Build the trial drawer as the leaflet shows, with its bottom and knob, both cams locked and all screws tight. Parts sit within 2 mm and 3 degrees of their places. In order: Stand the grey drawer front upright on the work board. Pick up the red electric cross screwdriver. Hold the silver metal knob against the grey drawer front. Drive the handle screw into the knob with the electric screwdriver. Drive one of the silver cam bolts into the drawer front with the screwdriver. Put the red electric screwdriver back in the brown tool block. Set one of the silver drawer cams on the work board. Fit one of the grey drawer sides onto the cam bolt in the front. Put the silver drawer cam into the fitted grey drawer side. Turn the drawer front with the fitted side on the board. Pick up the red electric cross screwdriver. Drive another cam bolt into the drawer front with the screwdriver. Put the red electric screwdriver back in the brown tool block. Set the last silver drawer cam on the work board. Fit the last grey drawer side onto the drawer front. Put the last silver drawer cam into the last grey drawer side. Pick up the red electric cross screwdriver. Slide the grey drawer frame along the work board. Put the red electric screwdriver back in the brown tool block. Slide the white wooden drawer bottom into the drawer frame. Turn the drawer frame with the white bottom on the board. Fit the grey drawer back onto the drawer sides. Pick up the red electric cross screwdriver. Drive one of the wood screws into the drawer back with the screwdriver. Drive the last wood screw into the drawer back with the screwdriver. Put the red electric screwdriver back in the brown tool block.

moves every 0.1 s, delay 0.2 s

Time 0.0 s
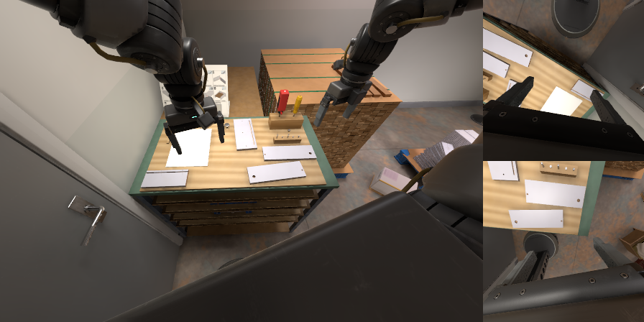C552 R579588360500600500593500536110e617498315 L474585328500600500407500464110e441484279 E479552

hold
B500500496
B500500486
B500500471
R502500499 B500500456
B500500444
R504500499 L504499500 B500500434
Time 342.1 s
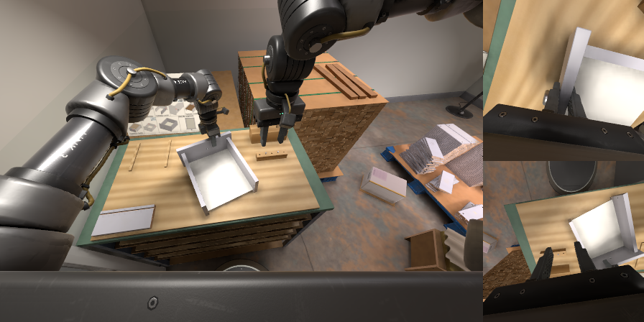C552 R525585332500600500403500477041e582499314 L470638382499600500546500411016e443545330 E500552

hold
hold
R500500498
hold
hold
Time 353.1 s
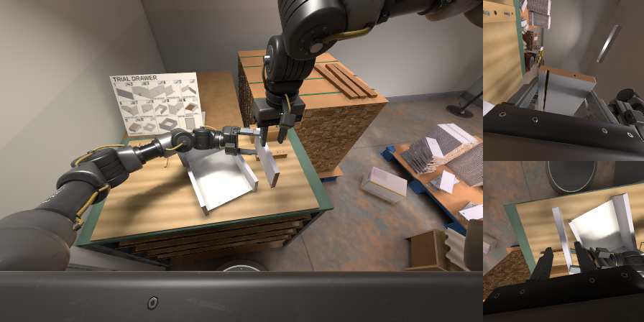C552 R525585332500600500403500478041e582499314 L520608354599500488500400500090e405594314 E500552

L501500500
R500504500
R500511499
R500519498501499500500
R501525498
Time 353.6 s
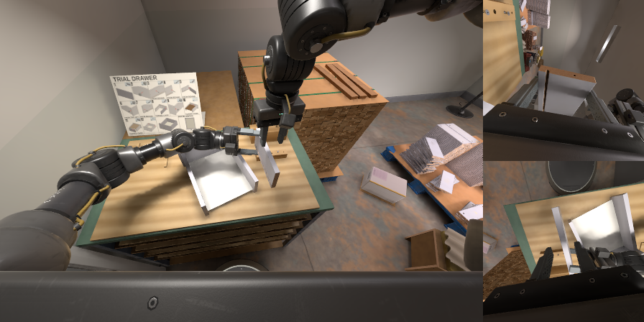C552 R525587332500600500403500478041e582500314 L521608354599499488499400500090e406594314 E500552

R501529499
R501530499
R500529500
R500527500
R500522500
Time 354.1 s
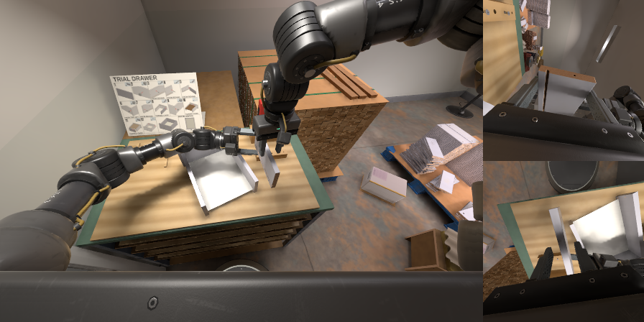C552 R525600332500600501403500477041e582508319 L521608354599499488499400500090e406594314 E500552

R500516499
R500509499
hold
hold
hold
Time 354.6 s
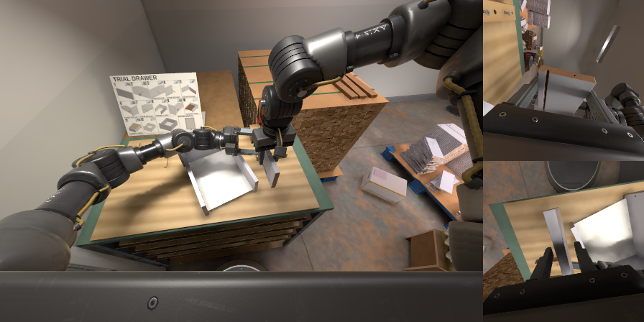C552 R525607332500600501403500477041e581513321 L521608354599499488499400500090e406594314 E500552

R500499500500500500460
R500499500500500500460
R500500500500500500460
R500500500500500500473
hold
hold
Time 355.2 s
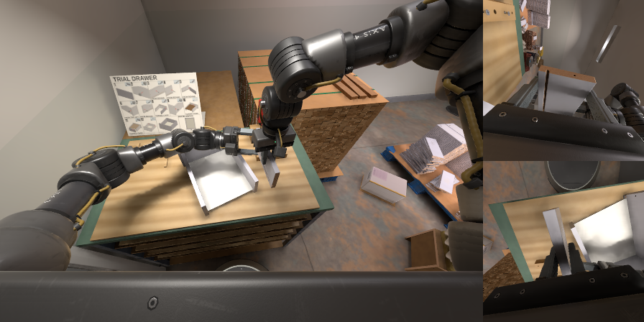C552 R525607332500600501403500477015e581513322 L521608354599499488499400500090e406594314 E500552

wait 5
L500499500500500500520
hold
hold
hold
L499501500
L494500500
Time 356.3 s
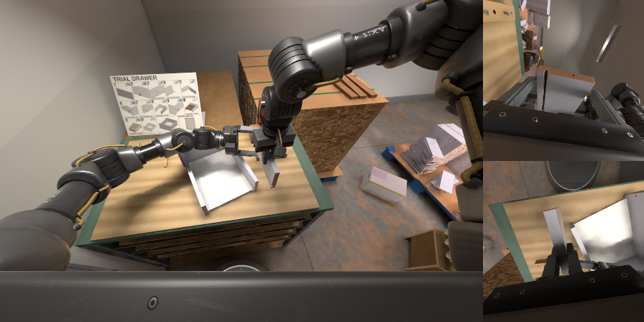C552 R525607332500600500403500477015e581513322 L521608354599499488499400500110e406594314 E500552

L486500501500500500460
L472499503501501502460
R498499498500502500500 L460497505504503506460
R491501491500510500500 L456492508510508515500
R482504482500520500500e481499502 L458490509516513523500e486424522
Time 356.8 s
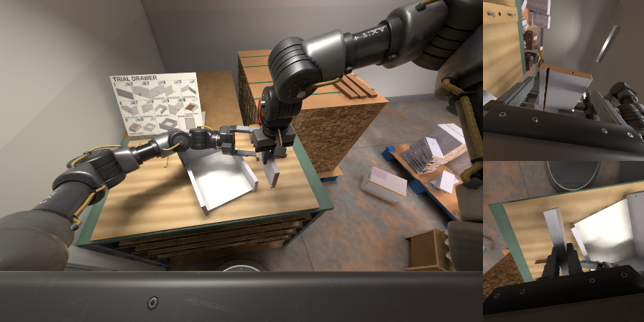C552 R525607332500600500403500477015e581513322 L514608355599501488501400499110e399590313 E500552

R473506474500530500500e472502504 L460492510520517529460e499410525
R468507470500536500500 L459498511521518531460
R466507467500539500500 L458503511521518531471
R466507467500540500500 L457507513521518531500
R465507466500540500500 L456510514521517532500
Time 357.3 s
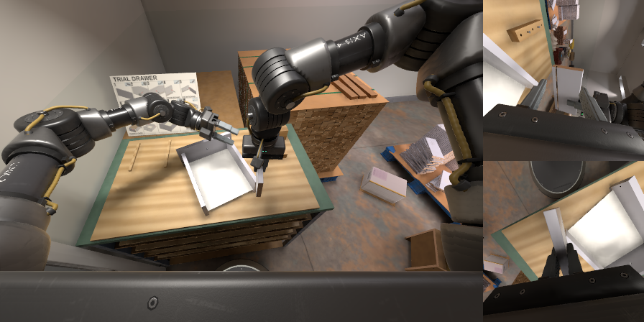C552 R514609322500600500402500518015e568516324 L494606359586543473534411469050e399554322 E500552

R465508467500540500500 L455511515521517532500
R465512467500540500500 L454513515521517532500
R467519470500538500500 L454515516521518532500
R474533479500529500500e464527500 L453519518521518532500e533473502
R483546490500518500500e473536503 L454523519521517531500e526489503
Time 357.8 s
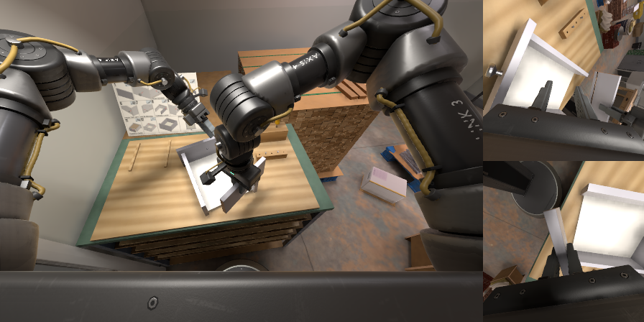C552 R498614306501600500433501574015e549522324 L473611366547585477555451433042e414527324 E500552

R491553501500508500500e483540505 L460525517518515528500e516503504
R494550507e489539505 L468523514515512523500e510508504
R495539511e494530503 L481515508509508514500e505507503
R494528512e496521502 Le501504501
R494517510 L499500499501501502500
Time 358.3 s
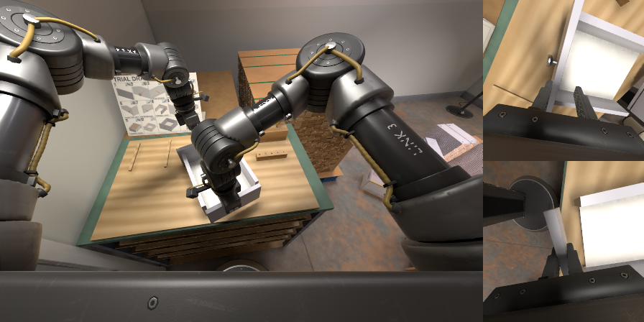C552 R491635304501600499451501587015e540539325 L454621373503600498548497412042e421526325 E500552

R496511507
R498506505
R499504504
hold
R500501501
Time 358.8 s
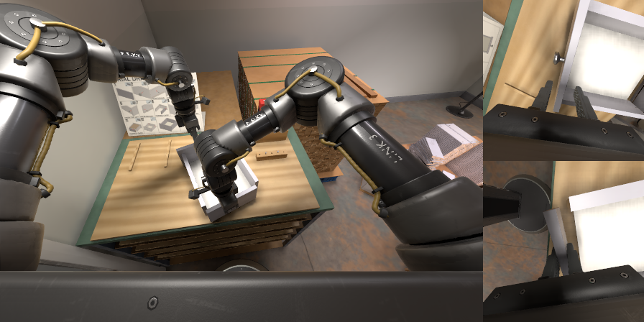C552 R489643308501600500451501587015e538544326 L453621374500600500546500411042e421527326 E500552

hold
hold
L501514501e498514503
R500501500500500500500 L502527501e499526506
L501537500
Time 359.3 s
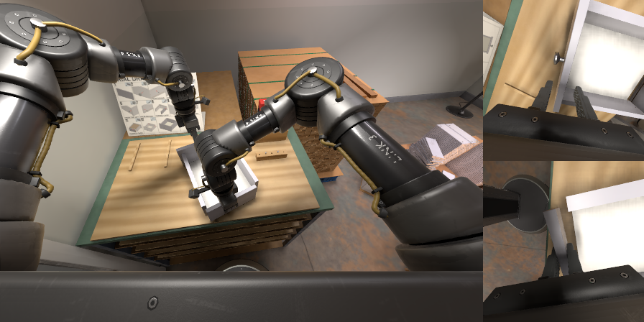C552 R489643308501600500451500587015e539544326 L454622374500600500546500411042e421528326 E500552

L500535501
L500528500
L500519500
L500510499
L500504500
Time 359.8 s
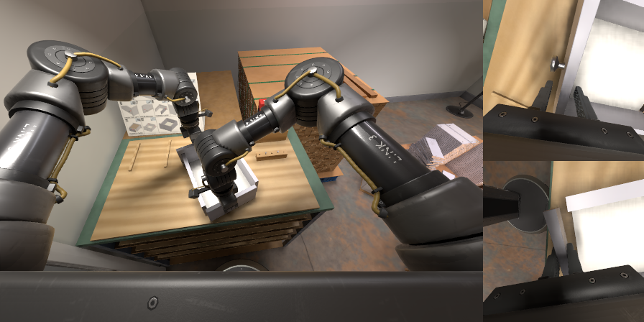C552 R489643308500600500451500587015e539544326 L454638374500600500546500411042e422539329 E500552

hold
L500500500500500500460
L500499500500500500460
L500499500500500500460
L500500500500500500462
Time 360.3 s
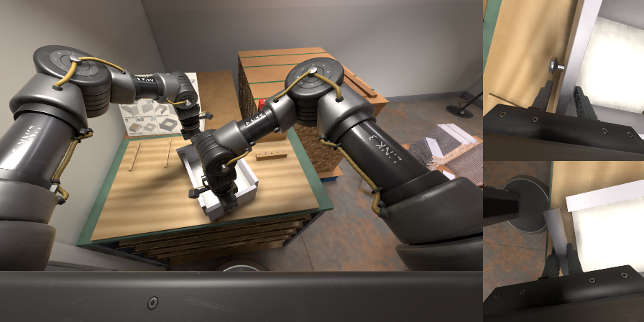C552 R489643308500600500451500587015e539544326 L454638374500600500546500411038e422540329 E500552

hold
hold
hold
hold
hold
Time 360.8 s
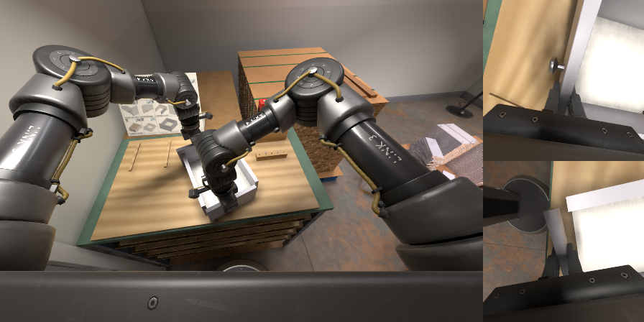C552 R489643308500600500451500587015e539544326 L454638374500600500546500411016e422540329 E500552

hold
R502501503
R502501505499500499500
R502501507
R500501506
R498501506501499500500
R498501505
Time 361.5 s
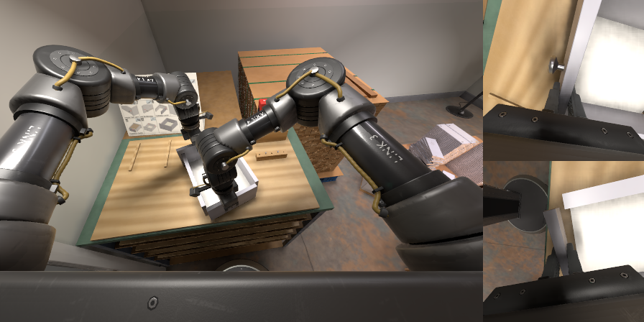C552 R489643310501600499451502587015e540544326 L454638374500600500546500411016e422540329 E500552

R499501504
R501501503
R502501503
R502501503
R501501503500501499500
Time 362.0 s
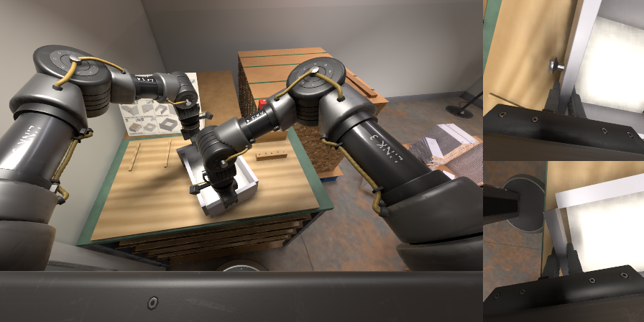C552 R489643312500600499450501587015e540544326 L454638374500600500546500411016e422540329 E500552

hold
R500501503500502500500
R499501503501502500500
R499501503501503500500
R499501503
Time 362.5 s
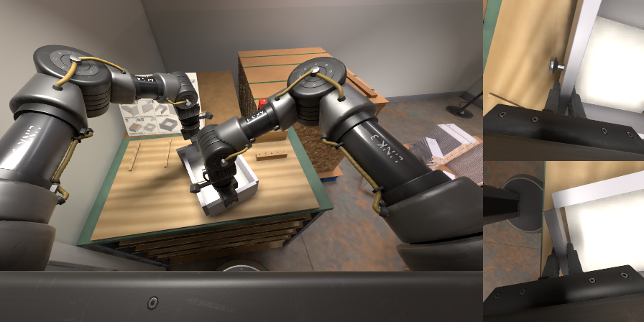C552 R489643312501600499451501587015e540544326 L454638374500600500547500412016e422540329 E500552

hold
hold
hold
hold
R499501501
R499501502
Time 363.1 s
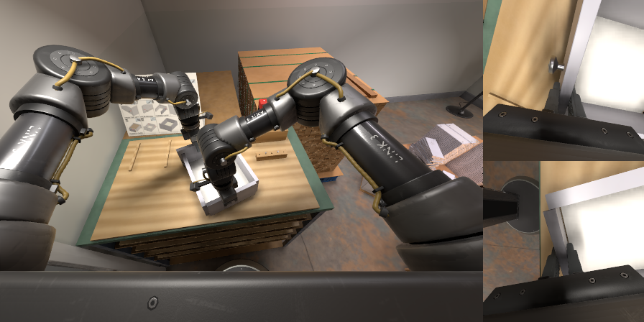C552 R488643313500600499453501588015e540544326 L454638374500600500547500412016e422540329 E500552

R498501503
R498502504
R498502504
hold
R499502503
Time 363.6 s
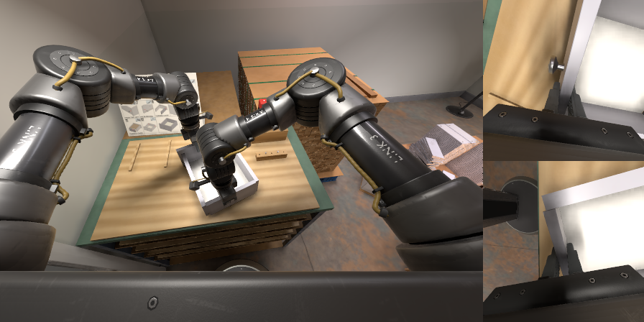C552 R488643314500600499453501588015e540544326 L454638374500600500547500412016e422540329 E500552

R498502503
R498502504
R498502503
R499502503
R499502503
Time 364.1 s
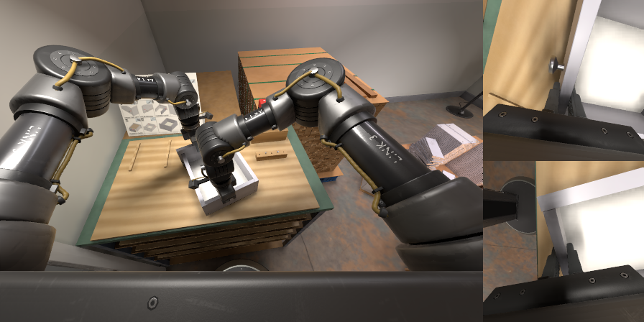C552 R487643315500600499453501588015e539544326 L454638374500600500547500411016e422540329 E500552

hold
hold
R500501502
R500501501
hold
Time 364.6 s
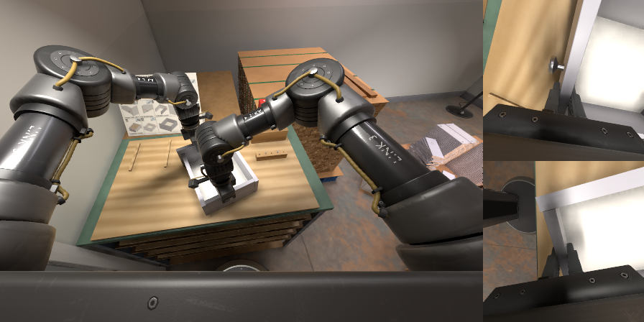C552 R487643315501600498453502588015e539544326 L454638374500600500547500412016e422540329 E500552

R501501500501500500510
R501500500501501500506
hold
hold
hold
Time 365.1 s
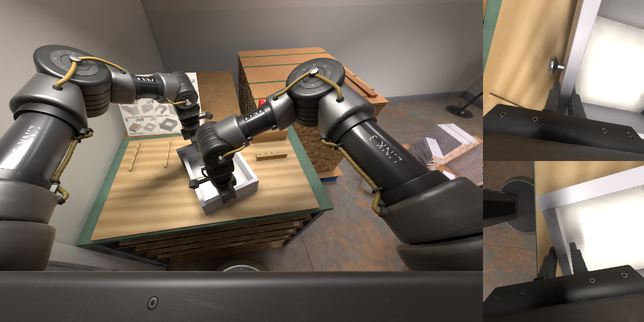C552 R487643315500600499454501589021e540544326 L454638374500600500547500412016e422540329 E500552

hold
R500500500500499500519
hold
R500500500500500500500
hold
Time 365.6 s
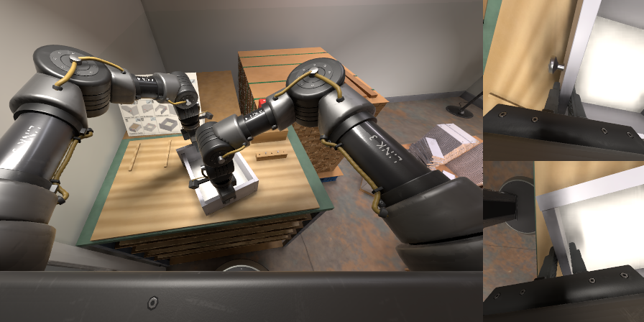C552 R487643315500600500453501588038e539544326 L454638374500600500547500411016e422540329 E500552

R500499500
R500490499
R500479500 L500500500500500500510
R500467500 L500500500500500500506
R501462502500501500532e508469498
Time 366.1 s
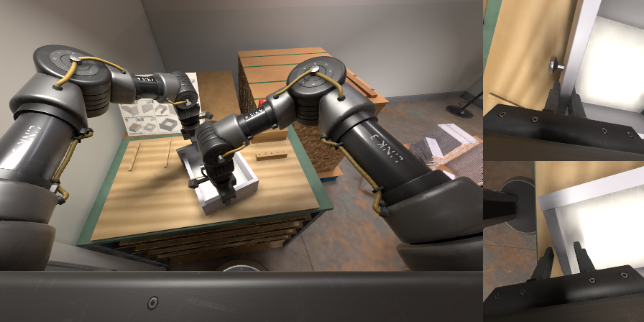C552 R487639315500600500454500589040e540542326 L454638374500600500547500412020e422540329 E500552

R506463514502509503500
R513469530504518507500 L500500500500500499518
R520479544505526511500
R523485552506531513500 L501498501500500500500
R525490555507533513500 L502489501
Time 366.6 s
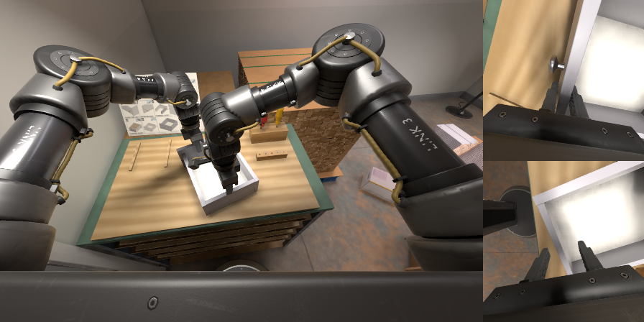C552 R491624325493600505472494596070e552531327 L454638374500600500547500412027e422540329 E500552

R525491556507534513500e547503503 L501478500
R524491555507533513500 L500466499
R524490555507533513500 L501462497
R525489555508533513500 L511467489
R526489556508533513500 L523479478
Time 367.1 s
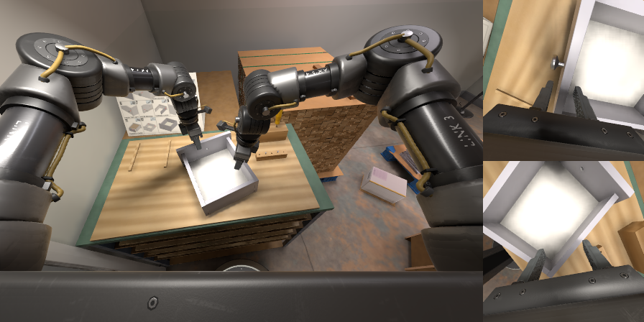C552 R503619351480595523528483595072e574533329 L454627374500600500547500412040e421533327 E500552

R527490556507533513500 L534492467
R527490555507533513500e520507498 L539500462
R527489556508534514500e517507498 L543504458
R527489555508533513500e511507499 L543505457
R528490555508533513500e507510500 L542505458
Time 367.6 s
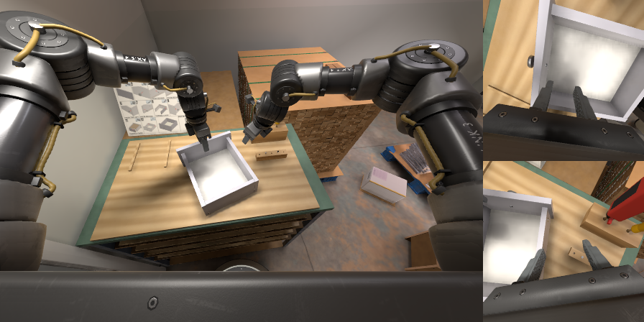C552 R515614377479586546576485563072e586537328 L469623359500600500547500411040e423529327 E500552

R527489554507532513500e503509500 L542506458
R524491547507528511500e498508501 L542506459
R519492538505522509500 L543505458
R510496521503513505500 L542505458
L541505459
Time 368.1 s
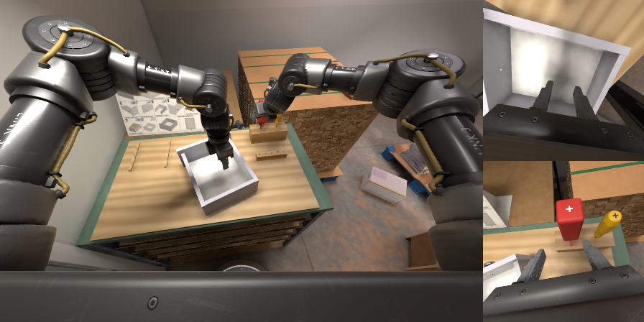C552 R527610401489578562598498519072e587541328 L489625339500600500547500412040e435530328 E500552

R500499500501501500500 L537504463
L529503471
L517502483
hold
hold
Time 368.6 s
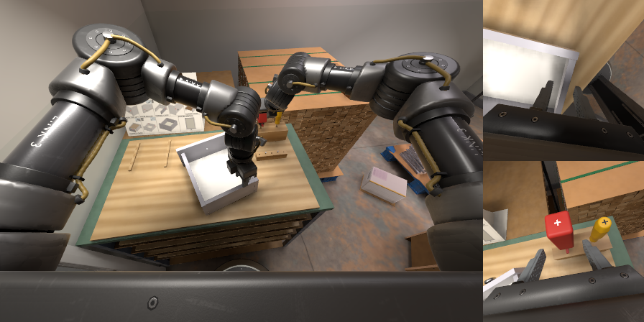C552 R528609403491577564599500514072e586542328 L505627324500600500547500412040e449533328 E500552

hold
hold
hold
R500499501 L500499499
hold
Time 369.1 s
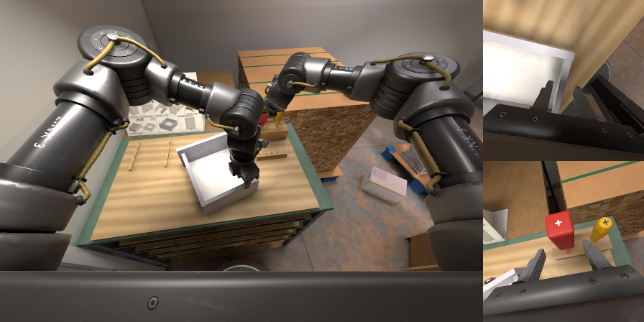C552 R528609403491577564599500514072e586542328 L505627324500600500547500411040e449533328 E500552

hold
hold
hold
hold
R500508508 L501512501500499500500e506506500
R498516517 L501525501
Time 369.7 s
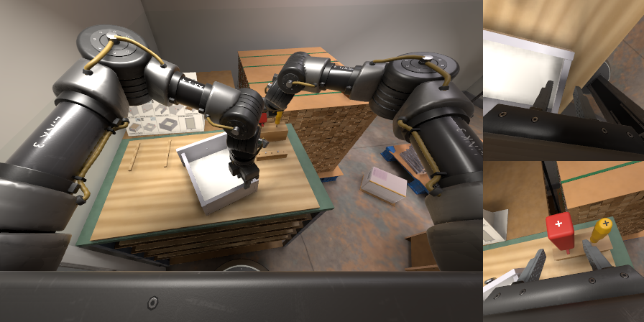C552 R528609403491577564599500514072e586542328 L505627324500600500547500411040e449533328 E500552

R497522524 L501534501
R496521526 L500533501
R497516521501500500500 L500527500501500500500
R498511514 L500519499
R500505507 L500509499
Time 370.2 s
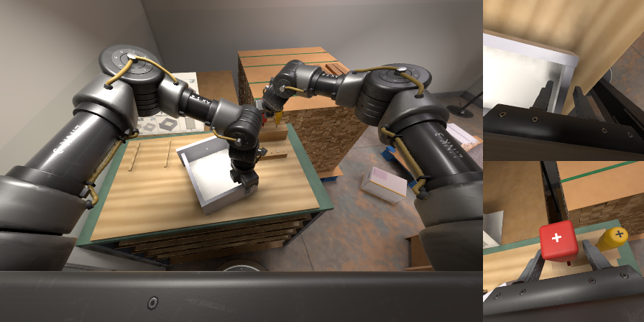C552 R527618412491577563599500514072e579548329 L505640324500600500547500412040e452542329 E500552

hold
L500500500
R499500500500500500460 L500500500500500500460
R499500500500500500460
R500500500500500500460
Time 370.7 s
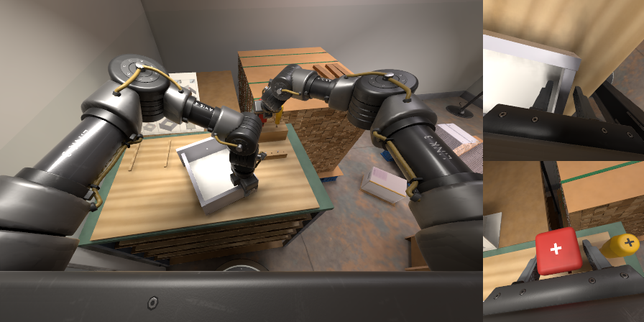C552 R527619415491576564599500514072e578550330 L505643324500600501547501412040e452544329 E500552

R501500500500500500460
R500500500500500500460 L500500500
R500500500500500500490
R500500500500500500490
R500500500500500500490
hold
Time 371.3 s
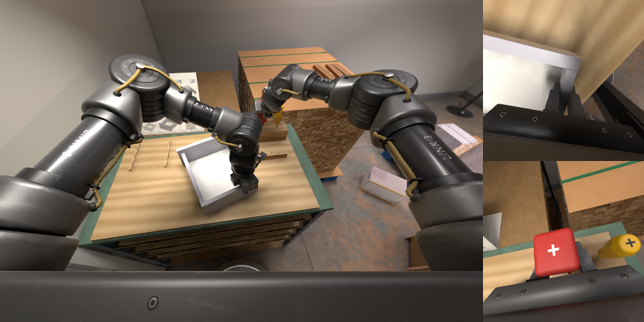C552 R527619415491576564599500514042e578550330 L505643324500600500547501412015e452544329 E500552

hold
hold
hold
hold
hold
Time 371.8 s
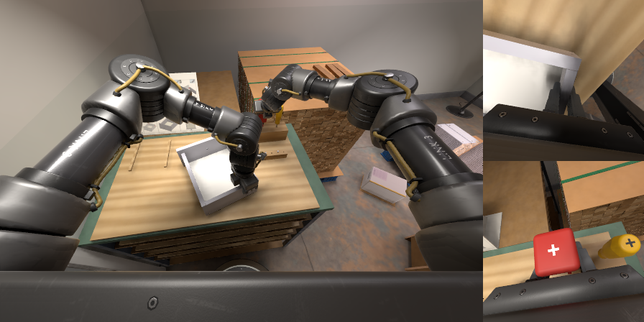C552 R527619415491576564599500514042e578550330 L505643324500600500547500412015e452544329 E500552

hold
hold
hold
hold
R500488500
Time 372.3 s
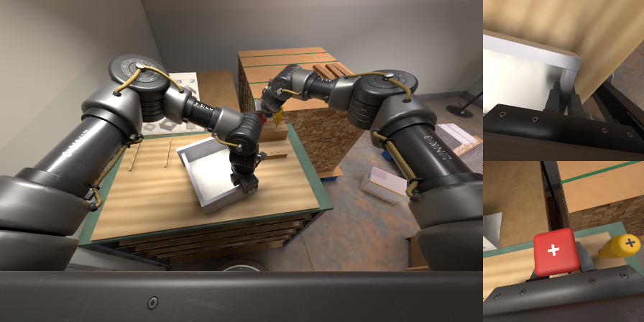C552 R527619415491576564599500514042e578550330 L505643324500600500547500412015e452544329 E500552

R500473500e501482499
R500457500e501471498
R499451500e498467498
R499454499
R500462497500498500500
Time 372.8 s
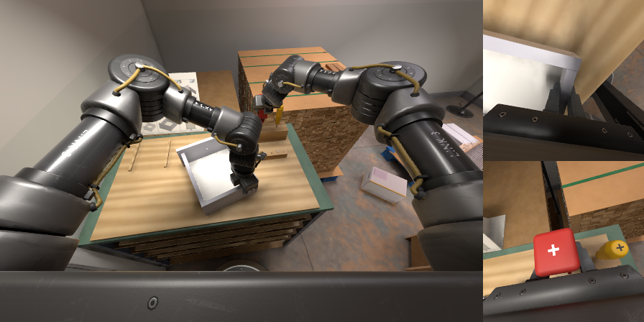C552 R527609415491576564599500514042e578542329 L505643324500600500547500412015e452544329 E500552

R501478481500488500500
R501491464500477500500
R503501447500467500500
R503506439500462500500e568504480
R502509435499460501500e562506478
